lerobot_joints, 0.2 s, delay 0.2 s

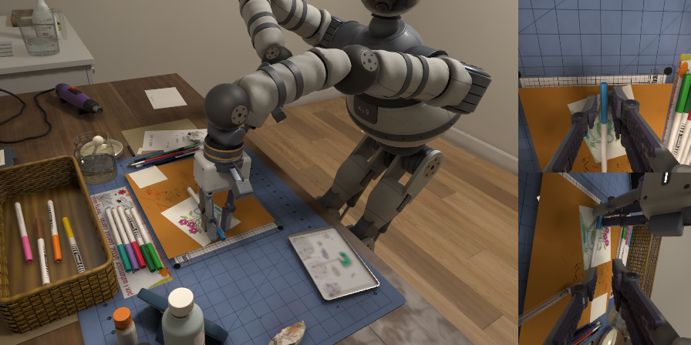R joints 145 5 64 95 61 51 2, 564 80 97, 72 26 -64, 62 16 77, 21. L joints 134 -12 -39 32 42 -78 -99, 622 197 28, 7 -1 -100, 100 0 7, 21. Torso joints 339. Camera 844 672 497, -45 -70 -56, -86 51 6
{"right_j1.pos": 145.1, "right_j2.pos": 5.3, "right_j3.pos": 64.0, "right_j4.pos": 95.0, "right_j5.pos": 61.3, "right_j6.pos": 51.1, "right_j7.pos": 2.0, "right_grip.pos": 17, "left_j1.pos": 133.9, "left_j2.pos": -11.8, "left_j3.pos": -38.9, "left_j4.pos": 31.5, "left_j5.pos": 41.9, "left_j6.pos": -78.4, "left_j7.pos": -98.9, "left_grip.pos": 17, "t1.pos": 339.3}

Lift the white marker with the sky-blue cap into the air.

{"right_j1.pos": 145.1, "right_j2.pos": 5.3, "right_j3.pos": 64.0, "right_j4.pos": 95.0, "right_j5.pos": 61.3, "right_j6.pos": 51.1, "right_j7.pos": 2.0, "right_grip.pos": 17, "left_j1.pos": 133.8, "left_j2.pos": -11.9, "left_j3.pos": -38.8, "left_j4.pos": 31.4, "left_j5.pos": 41.8, "left_j6.pos": -78.4, "left_j7.pos": -98.8, "left_grip.pos": 0, "t1.pos": 339.3}
